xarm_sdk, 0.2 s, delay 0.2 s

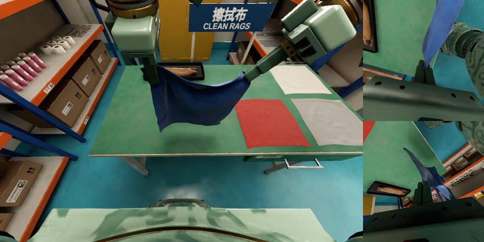R 413 -154 1101, 7 55 -83, -88 42 21, 2. L 413 62 1093, 12 0 -99, -99 -2 -12, 2. Base. Head 0 56. Camera 179 0 1264, 56 0 -83, 0 -100 0
right.set_servo_cartesian([413.1, -154.4, 1101.1, 165.8, 31.1, -123.2])
right.set_gripper_position(13)
left.set_servo_cartesian([413.4, 62.1, 1092.7, -173.2, -0.3, -88.7])
left.set_gripper_position(15)
base.move(0.0, 0.0, 0.0)
head.move(0.0, 56.1)

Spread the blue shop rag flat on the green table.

right.set_servo_cartesian([364.5, -158.3, 1091.3, 160.6, 27.1, -126.8])
right.set_gripper_position(0)
left.set_servo_cartesian([365.6, 63.7, 1081.0, -179.2, -0.2, -89.0])
left.set_gripper_position(0)
base.move(0.2, 0.0, 0.0)
